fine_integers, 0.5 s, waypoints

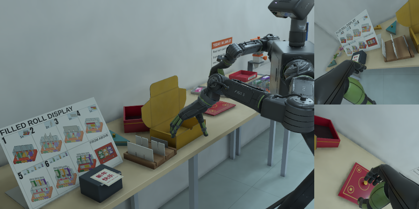R 344 -386 194, 1 0 -100, 76 -65 1, 47, tips 15 16 124, 21 78 125, 4 78 125, -12 78 122, -27 81 109. L 438 328 211, 0 -1 -100, -100 -1 0, 96, tips 15 12 123, 21 -106 124, 4 -106 125, -13 -107 122, -28 -104 102. Base. Camera 334 1468 740, 18 -92 -34, -98 -17 -5
34435,-38626,19440,28533,13131,183,4705,1502,1590,12410,2097,7802,12535,408,7788,12491,-1241,7834,12178,-2717,8077,10910,43798,32769,21146,22259,-22121,117,9600,1502,1196,12309,2111,-10566,12424,400,-10619,12530,-1256,-10690,12154,-2816,-10436,10223,0,0,0

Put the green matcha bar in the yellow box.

34525,-38669,19393,28526,13126,156,4722,1515,1557,12413,2094,7791,12600,406,7799,12495,-1246,7880,12173,-2716,8081,10908,43895,32739,21104,22245,-22109,98,9600,1502,1195,12310,2111,-10564,12424,400,-10617,12530,-1256,-10692,12153,-2815,-10436,10223,-1095,-10596,1113
